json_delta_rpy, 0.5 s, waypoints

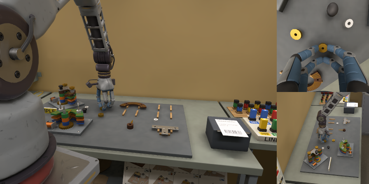R 826 182 29, -1 0 -100, 53 85 -1, 18, tips 18 -17 147, 18 18 147, -18 6 142, -18 -6 143. Base. Camera 84 -312 388, 87 38 -31, 40 -92 1

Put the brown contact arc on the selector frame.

{"arm": {"position": {"x": 0.1, "y": 0.0, "z": -3.4}, "grip": 0.03, "thumb": {"thumb_x": 0.0, "thumb_y": 14.4, "thumb_z": -5.5}, "index": {"index_x": 0.0, "index_y": -21.2, "index_z": -8.3}, "middle": {"middle_x": 0.0, "middle_y": -7.8, "middle_z": -4.4}, "ring": {"ring_x": 0.0, "ring_y": 7.9, "ring_z": -4.2}}, "base": {"forward": 0.0, "left": 0.1, "turn_left": 0.0}}
